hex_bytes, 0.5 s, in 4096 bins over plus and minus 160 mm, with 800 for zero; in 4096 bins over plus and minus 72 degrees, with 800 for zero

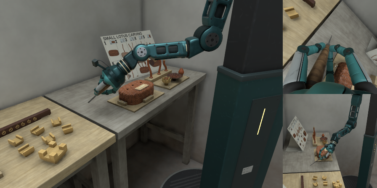R -180 340 780, -62 70 36, 48 -2 87, 10, tips 0 -23 152, 6 3 151, -9 5 151. Base. Camera 443, -1 42 91, 100 1 0

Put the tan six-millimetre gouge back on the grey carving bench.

65E7C68A47CC7CB7FCFFF80080E7F47FE7F67FD80D7F77ED800800800
